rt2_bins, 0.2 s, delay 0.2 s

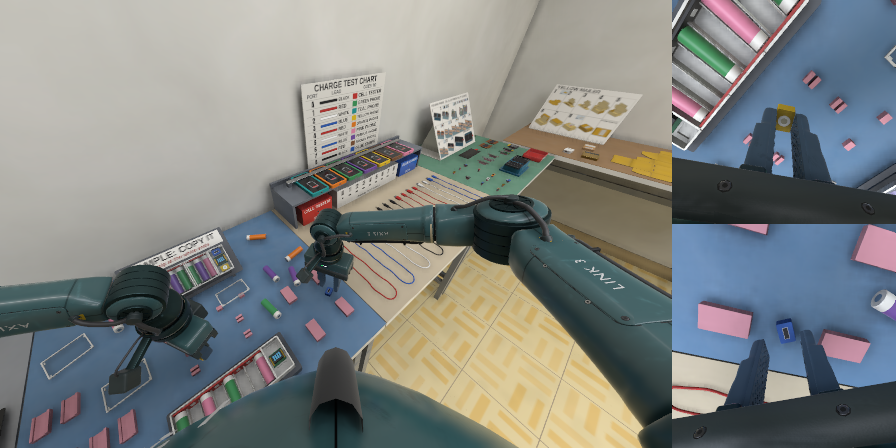R 461 17 44, 0 0 -100, 38 92 0, 30. L 283 269 83, 1 1 -100, 35 94 1, 15. Base. Head 0 41. Camera 114 0 565, 75 0 -66, 0 -100 0

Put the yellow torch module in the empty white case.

0 128 128 128 128 128 128 185 124 85 124 129 128 92 224 128 128 128 128 128
